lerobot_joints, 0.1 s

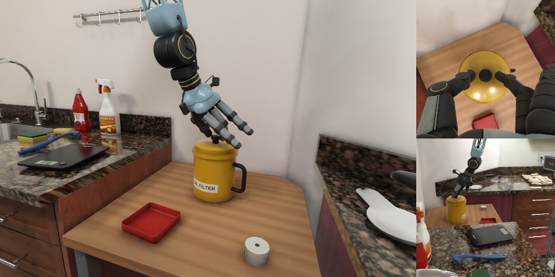R joints 44 55 -5 110 -7 -16 100, 549 -559 217, 33 -41 -85, -76 -65 2, 41, tips 0 -34 176, 30 122 160, 0 31 178, -30 122 160. Torso joints 790. Camera -112 -523 368, 97 -2 -25, -2 -100 3
{"j1.pos": 44.0, "j2.pos": 54.7, "j3.pos": -5.4, "j4.pos": 109.9, "j5.pos": -6.8, "j6.pos": -16.3, "j7.pos": 100.1, "grip.pos": 27, "thumb_x.pos": 0.0, "thumb_y.pos": -34.0, "thumb_z.pos": 175.9, "index_x.pos": 30.3, "index_y.pos": 121.5, "index_z.pos": 159.9, "middle_x.pos": 0.0, "middle_y.pos": 30.7, "middle_z.pos": 178.3, "ring_x.pos": -30.3, "ring_y.pos": 121.6, "ring_z.pos": 159.8, "t1.pos": 790.3}

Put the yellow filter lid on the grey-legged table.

{"j1.pos": 44.0, "j2.pos": 55.1, "j3.pos": -5.4, "j4.pos": 109.8, "j5.pos": -6.7, "j6.pos": -16.6, "j7.pos": 100.0, "grip.pos": 21, "thumb_x.pos": 0.0, "thumb_y.pos": -29.0, "thumb_z.pos": 175.9, "index_x.pos": 30.3, "index_y.pos": 124.5, "index_z.pos": 157.0, "middle_x.pos": 0.0, "middle_y.pos": 24.7, "middle_z.pos": 178.3, "ring_x.pos": -30.3, "ring_y.pos": 124.5, "ring_z.pos": 157.0, "t1.pos": 790.3}
